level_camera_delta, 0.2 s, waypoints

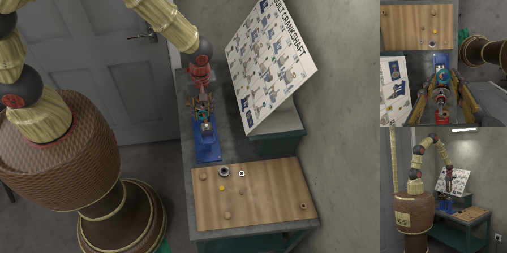R -15 812 629, -1 100 -1, -99 -1 -11, 40. Base. Camera 1096, -6 82 57, 100 7 0

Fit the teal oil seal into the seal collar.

R500485553501500500494 B500500500
